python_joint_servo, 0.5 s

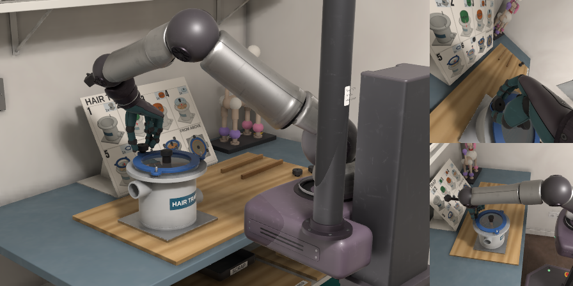R joints -55 52 -56 80 4 67 91, 579 93 197, -1 1 -100, 15 -99 -1, 34, tips 16 22 124, 23 71 125, 6 71 125, -10 41 60, -22 40 54. Torso joints 729. Base. Camera -713 1014 685, 71 -64 -29, -67 -74 0
arm.servo_j([-0.957, 0.904, -0.971, 1.396, 0.078, 1.172, 1.591])
arm.gripper.move(0.034)
arm.move_thumb(0.016, 0.022, 0.124)
arm.move_index(0.023, 0.071, 0.125)
arm.move_middle(0.006, 0.071, 0.125)
arm.move_ring(-0.010, 0.041, 0.060)
arm.move_little(-0.022, 0.040, 0.054)
torso.move(0.729)
base.move(0.000, 0.000, 0.000)

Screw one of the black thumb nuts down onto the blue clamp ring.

arm.servo_j([-0.720, 0.496, -0.584, 1.810, -0.113, 0.346, 0.621])
arm.gripper.move(0.035)
arm.move_middle(0.006, 0.072, 0.126)
arm.move_ring(-0.010, 0.041, 0.066)
arm.move_little(-0.022, 0.040, 0.058)
